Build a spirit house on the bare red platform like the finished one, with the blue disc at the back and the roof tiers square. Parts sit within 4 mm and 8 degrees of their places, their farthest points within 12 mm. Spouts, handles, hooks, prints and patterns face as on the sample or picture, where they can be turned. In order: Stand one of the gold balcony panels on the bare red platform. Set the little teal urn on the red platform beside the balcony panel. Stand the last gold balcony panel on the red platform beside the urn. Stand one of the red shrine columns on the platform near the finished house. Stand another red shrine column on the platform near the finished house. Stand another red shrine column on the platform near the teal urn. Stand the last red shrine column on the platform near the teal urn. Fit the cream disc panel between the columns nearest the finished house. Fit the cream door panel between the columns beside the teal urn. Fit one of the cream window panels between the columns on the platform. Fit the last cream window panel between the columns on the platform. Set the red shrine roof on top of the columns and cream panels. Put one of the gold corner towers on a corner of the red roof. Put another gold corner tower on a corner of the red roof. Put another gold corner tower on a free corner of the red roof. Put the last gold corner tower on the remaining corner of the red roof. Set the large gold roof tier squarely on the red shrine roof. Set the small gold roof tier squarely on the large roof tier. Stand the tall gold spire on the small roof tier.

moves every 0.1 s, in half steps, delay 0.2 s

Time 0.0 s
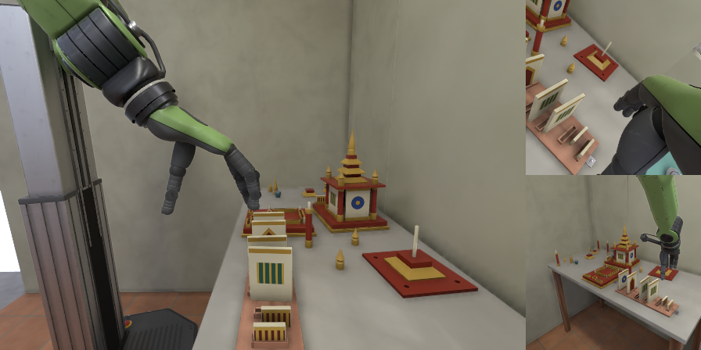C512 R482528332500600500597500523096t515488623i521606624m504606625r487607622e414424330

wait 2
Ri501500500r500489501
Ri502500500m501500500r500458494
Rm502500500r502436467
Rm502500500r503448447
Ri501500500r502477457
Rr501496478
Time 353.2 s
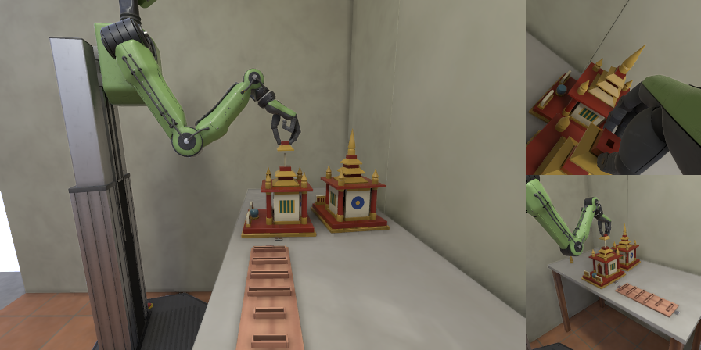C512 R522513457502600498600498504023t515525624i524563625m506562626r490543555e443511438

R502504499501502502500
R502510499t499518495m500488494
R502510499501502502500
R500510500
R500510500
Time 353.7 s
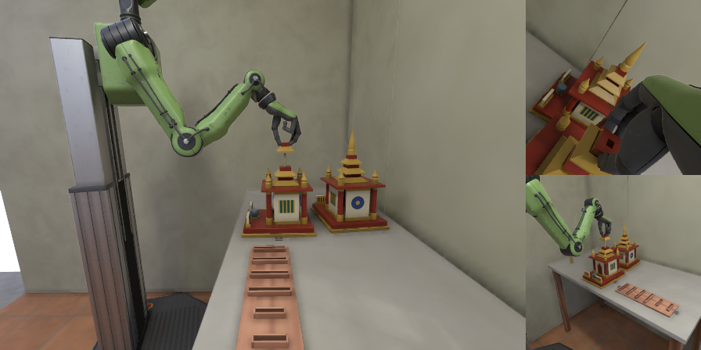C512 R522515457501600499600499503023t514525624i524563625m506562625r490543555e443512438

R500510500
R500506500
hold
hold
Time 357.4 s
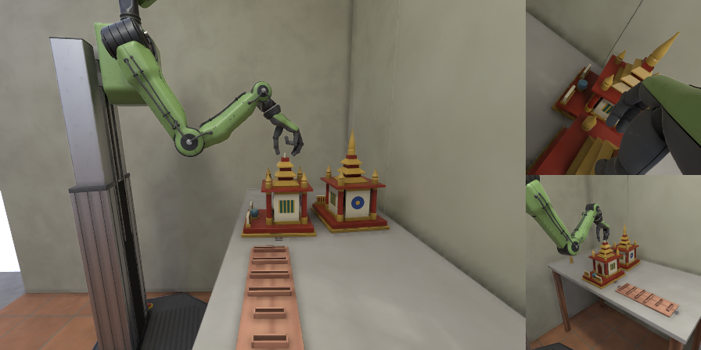C512 R523523467492600503599508507043t515518624i524575625m507575625r490540566e444512446

B510501559
B511501566
R498498501500500500500 B512501570
B513501570
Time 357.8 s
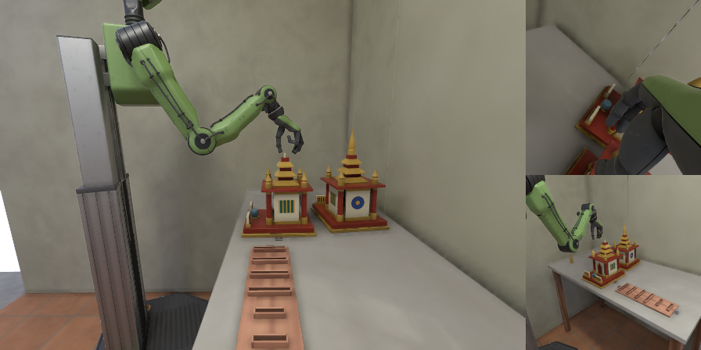C512 R527524493491600502597508523043t515518624i524575625m507575625r490540566e453512460

B512501567
B511501561
B509501552
B507500540
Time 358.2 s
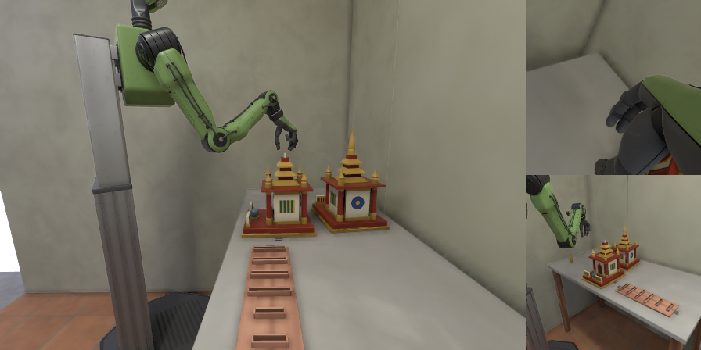C512 R526524526491600500590508543043t515518624i524575625m507575625r490540566e460511478

B504500525
B501500511
R499500496
hold
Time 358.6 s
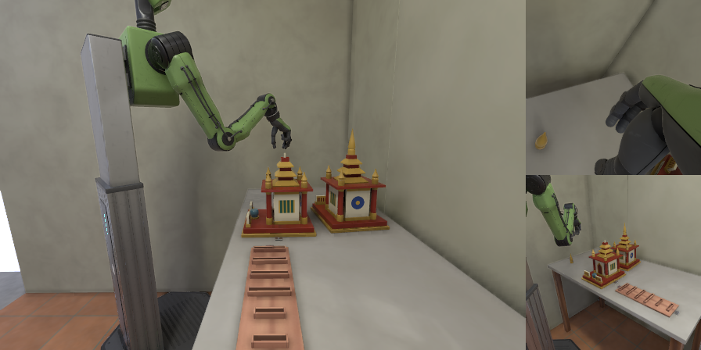C512 R522524542491600499585508552043t515518624i524575625m507575625r490540566e462511485

hold
R501500502
hold
hold
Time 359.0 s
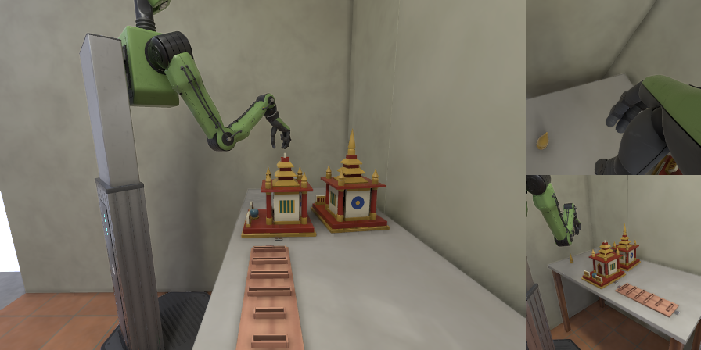C512 R522523541491600499585508552043t515518624i524575625m507575625r490540566e462512485

hold
R500512510500496500500t500503500i500499500m500499500
R501528522500490497500t500507499i500497500m500496499r500500498
R500546534502484496500t500503500i500499500m500498500r500500499
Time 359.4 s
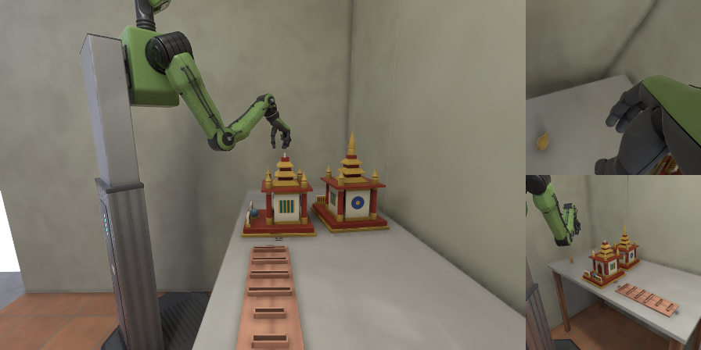C512 R522524542491600499585508552042t515518624i524575625m507575625r490540566e461512485

R496558542501482494500t500499500m499500500r500500501
R492568547501480494500m500501500r500500501
R488574548503480493500i500501500m500501500
R485578548503482493500
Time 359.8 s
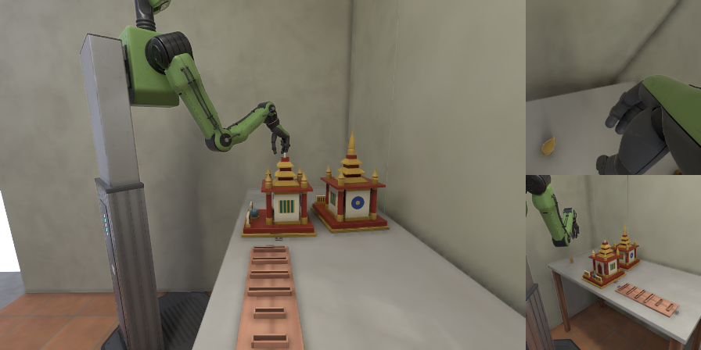C512 R522535550494600499578506562038t515521624i524573625m506574625r490540566e457513488

R483578542503482493500
R483570534502486496500
R486564525502490496500
R489552515
